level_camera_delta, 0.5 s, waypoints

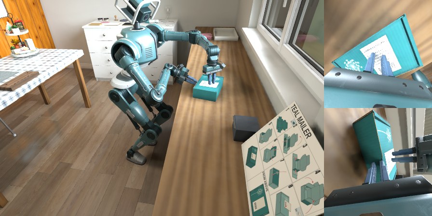R 206 635 1254, 88 40 -24, 37 -91 -18, 12. L 304 611 1200, 6 100 -3, -93 4 -36, 18. Base. Camera 694, -2 56 83, 100 4 0

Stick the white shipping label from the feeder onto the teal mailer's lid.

R503502498500500501499 L456507520501501501501 B500500500
